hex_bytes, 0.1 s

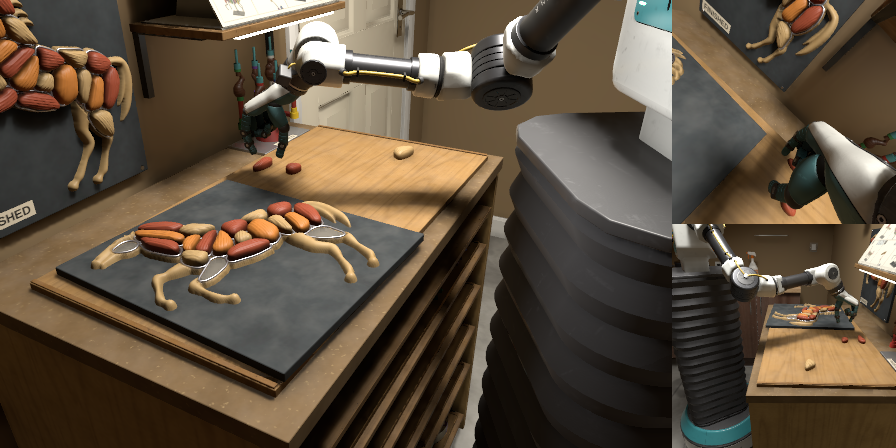R -140 387 1023, 0 100 0, -94 0 34, 25, tips 15 19 124, 15 75 125, 6 43 75, -10 40 66, -21 39 60. Base. Camera 471, -1 47 88, 100 1 0

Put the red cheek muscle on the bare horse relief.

7407CB84880580C835BD8800800800800800800800800800800800800800800800800800800
